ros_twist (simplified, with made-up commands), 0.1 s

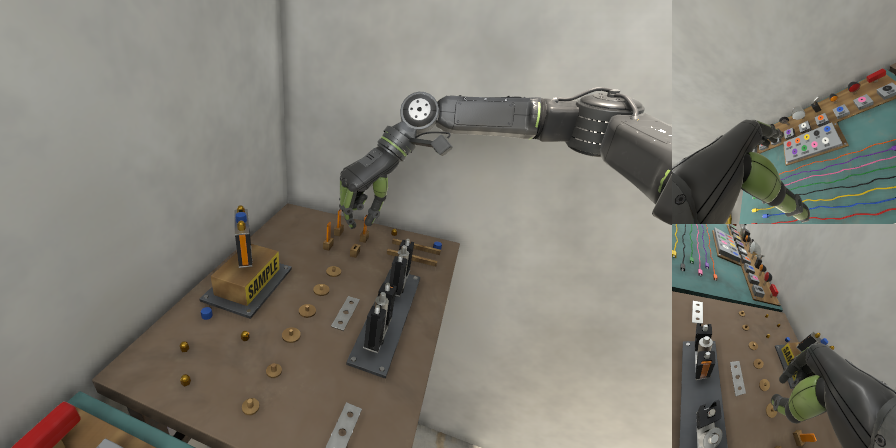R 432 -498 169, 3 6 -100, 85 52 5, 8, tips 15 30 124, 16 64 125, 6 43 74, -10 40 66, -22 39 60. L 511 319 382, 0 0 -100, -100 0 0, 96, tips 15 12 123, 21 -106 124, 4 -106 125, -13 -107 122, -28 -104 102. Base. Camera 401 137 547, 11 -85 -52, -99 -14 3

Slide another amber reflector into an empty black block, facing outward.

right_twist: {linear: {x: 0.074, y: -0.127, z: -0.024}, angular: {x: -0.04, y: 0.06, z: -0.71}}
right_gripper: {position: 0.008}
right_thumb: {thumb_x: 0.000, thumb_y: 0.000, thumb_z: 0.000}
right_index: {index_x: 0.000, index_y: 0.000, index_z: 0.000}
right_middle: {middle_x: 0.000, middle_y: 0.000, middle_z: 0.000}
right_ring: {ring_x: 0.000, ring_y: 0.000, ring_z: 0.000}
right_little: {little_x: 0.000, little_y: 0.000, little_z: 0.000}
left_twist: {linear: {x: 0.000, y: 0.000, z: 0.000}, angular: {x: 0.00, y: 0.00, z: 0.00}}
left_gripper: {position: 0.096}
left_thumb: {thumb_x: 0.000, thumb_y: 0.000, thumb_z: 0.000}
left_index: {index_x: 0.000, index_y: 0.000, index_z: 0.000}
left_middle: {middle_x: 0.000, middle_y: 0.000, middle_z: 0.000}
left_ring: {ring_x: 0.000, ring_y: 0.000, ring_z: 0.000}
left_little: {little_x: 0.000, little_y: 0.000, little_z: 0.000}
cmd_vel: {linear: {x: 0.000, y: 0.000}, angular: {z: 0.00}}
